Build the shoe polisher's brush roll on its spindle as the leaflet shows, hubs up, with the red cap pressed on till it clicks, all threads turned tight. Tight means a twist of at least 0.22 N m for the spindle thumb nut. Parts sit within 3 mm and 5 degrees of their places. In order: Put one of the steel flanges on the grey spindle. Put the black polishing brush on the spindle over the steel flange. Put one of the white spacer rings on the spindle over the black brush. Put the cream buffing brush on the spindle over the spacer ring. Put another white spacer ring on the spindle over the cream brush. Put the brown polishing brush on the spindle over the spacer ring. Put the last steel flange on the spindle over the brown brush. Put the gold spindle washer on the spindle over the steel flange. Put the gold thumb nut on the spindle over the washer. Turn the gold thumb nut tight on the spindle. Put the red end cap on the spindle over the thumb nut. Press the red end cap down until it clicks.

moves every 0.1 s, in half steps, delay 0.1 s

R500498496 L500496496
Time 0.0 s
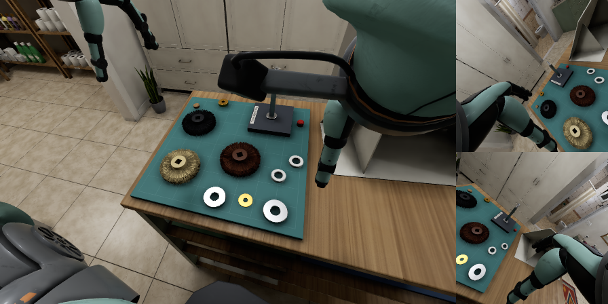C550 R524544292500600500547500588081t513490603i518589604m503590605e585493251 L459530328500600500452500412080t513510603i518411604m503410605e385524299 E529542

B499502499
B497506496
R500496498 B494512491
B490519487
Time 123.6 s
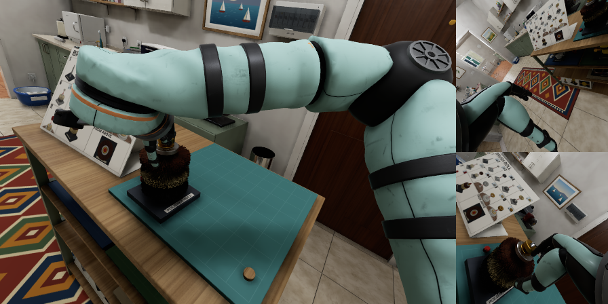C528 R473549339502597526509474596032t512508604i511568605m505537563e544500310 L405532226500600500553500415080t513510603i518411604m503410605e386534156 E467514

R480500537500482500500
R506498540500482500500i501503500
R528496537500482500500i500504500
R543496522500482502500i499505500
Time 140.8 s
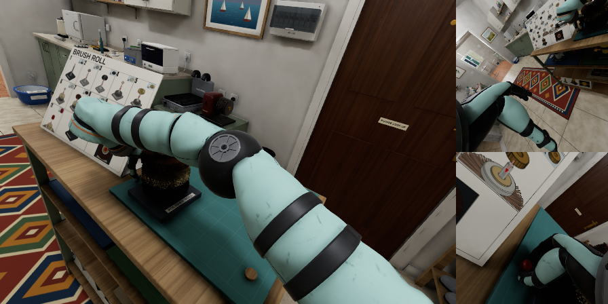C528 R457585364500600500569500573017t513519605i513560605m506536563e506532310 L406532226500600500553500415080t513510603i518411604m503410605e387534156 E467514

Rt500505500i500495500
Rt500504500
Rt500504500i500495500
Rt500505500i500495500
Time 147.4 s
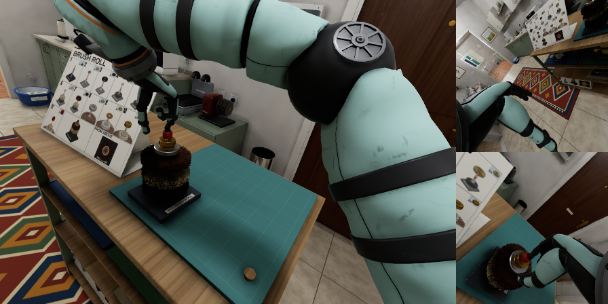C528 R470540348496600496569506573020t513516605i513561604m505536562e525500305 L405532226500600500553500415080t513510603i518411604m503410605e387534156 E467514

R502510500
R502500498
R502494498i499502501
R504488498
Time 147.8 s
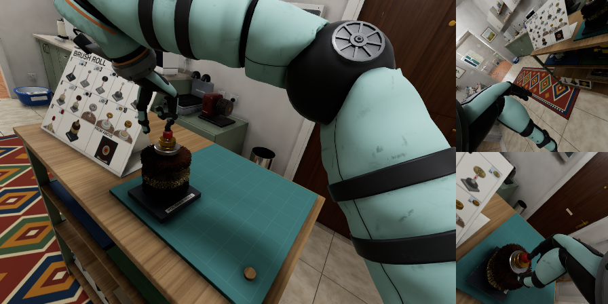C528 R470540347497600496569505573020t513516605i513562605m505536562e525500304 L405532226500600500553500415080t513510603i518411604m503410605e387534156 E467514

R506488498
Ri500499500
hold
hold
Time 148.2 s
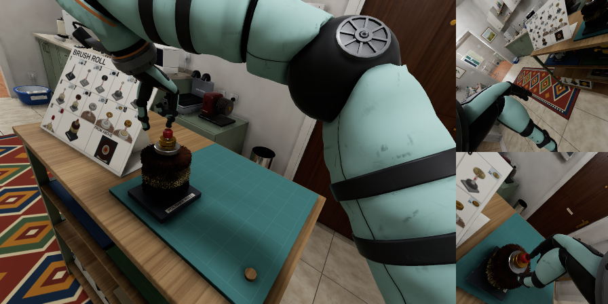C528 R470538347496600495569507572021t513516605i512563606m505536562e525499303 L405532226500600500553500415080t513510603i518411604m503410605e387534156 E467514

R502498500
hold
R508490502
R514474503
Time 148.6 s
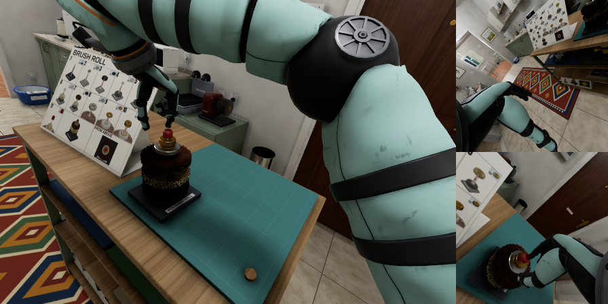C528 R470538347496600495569507572021t513516605i512563606m505536562e525499303 L405532226500600500553500415080t513510603i518411604m503410605e387534156 E467514

R525464511
R541460520
R555460528
R566458533
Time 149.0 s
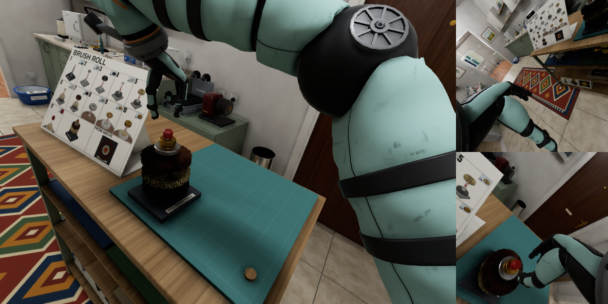C528 R475532350496600494569507572021t513516605i512563606m505536562e528497302 L405532226500600500553500415080t513510603i518411604m503410605e387534156 E467514

R570456535
R566458535
R555466528
R539474518
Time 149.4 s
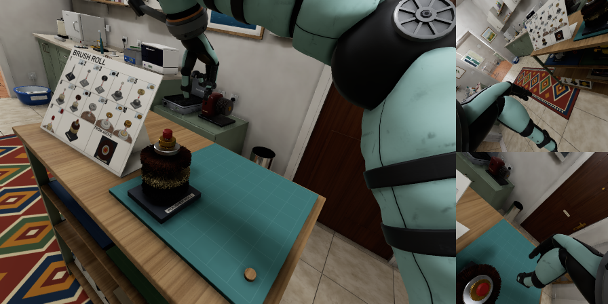C528 R488523358495600494569507572021t513516605i512563606m505536562e535494302 L405532226500600500553500415080t513510603i518411604m503410605e387534156 E467514

R523484511
R510492504
hold
hold
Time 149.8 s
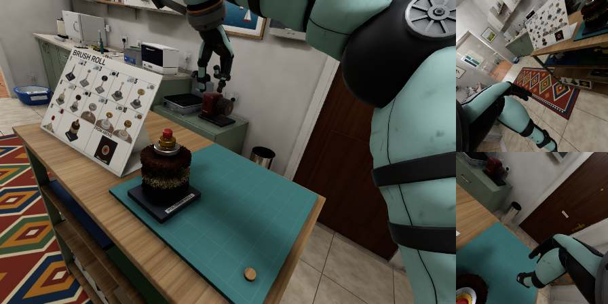C528 R493520361496600494569507572021t513516605i512563606m505536562e537493302 L405532226500600500553500415080t513510603i518411604m503410605e387534156 E467514

hold
hold
hold
hold
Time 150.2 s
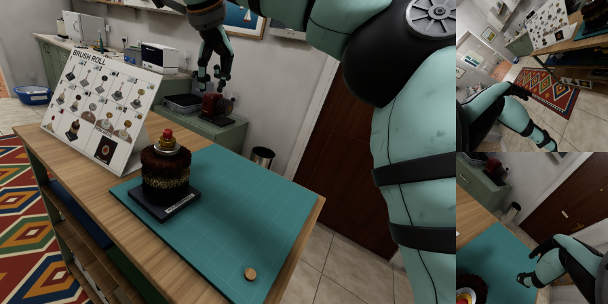C528 R493519361496600495569507572021t513516605i512563606m505536562e537493302 L405532226500600500553500415080t513510603i518411604m503410605e387534156 E467514

hold
hold
hold
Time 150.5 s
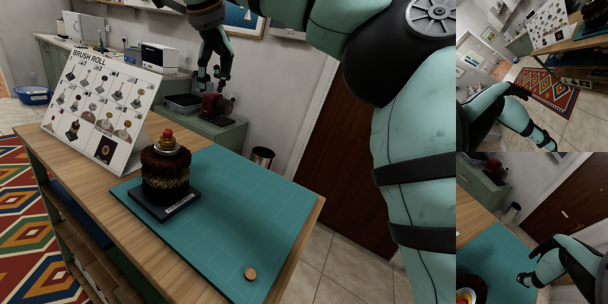C528 R493519361496600495569507572021t513516605i512563606m505536562e537493302 L405532226500600500553500415080t513510603i518411604m503410605e387534156 E467514

hold
hold
hold
hold
hold
hold
hold
hold
hold
hold
R504498498
done
